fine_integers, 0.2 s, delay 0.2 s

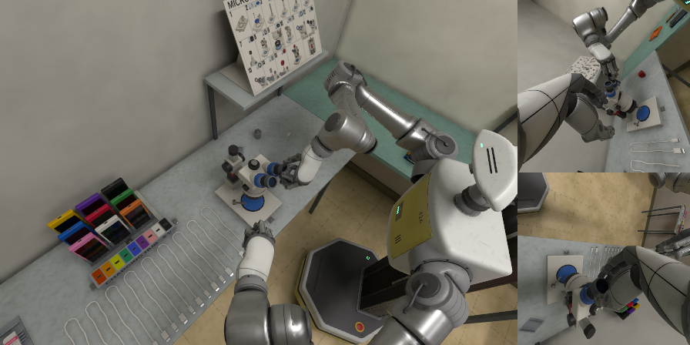R 533 17 325, 66 -27 -70, -17 85 -49, 30, tips 15 28 134, 26 74 135, 7 74 135, -11 46 61. L 547 279 340, 37 -40 -84, 6 91 -41, 48, tips 13 -19 134, 25 -83 135, 7 -83 135, -11 -44 71. Base. Camera 501 491 995, 13 -54 -83, -94 -34 7
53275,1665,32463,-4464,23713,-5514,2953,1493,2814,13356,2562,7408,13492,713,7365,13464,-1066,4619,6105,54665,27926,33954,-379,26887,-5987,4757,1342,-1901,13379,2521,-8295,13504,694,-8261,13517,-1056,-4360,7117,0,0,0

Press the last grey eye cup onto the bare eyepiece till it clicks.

54141,1199,31554,-4514,23694,-5503,1453,1896,7433,11156,2256,4924,12600,588,5167,12514,-1067,4639,6055,54704,27903,33942,-375,26896,-5964,4744,1312,-1833,13380,2519,-8301,13502,688,-8182,13511,-1054,-4360,7128,13,9,0
